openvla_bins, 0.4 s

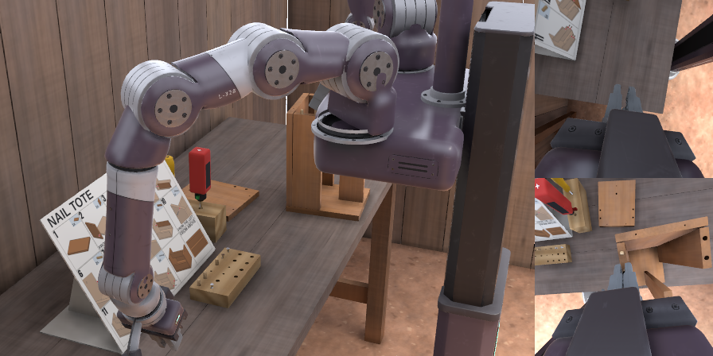R 121 -184 1811, -41 76 50, 29 -40 87, 6. L -166 274 1248, 17 57 80, 93 16 -32, 13. Base. Camera 1663, 0 -91 -42

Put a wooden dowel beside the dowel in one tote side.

128 134 130 128 128 128 0 128 128 128 128 128 128 34 128 128 128
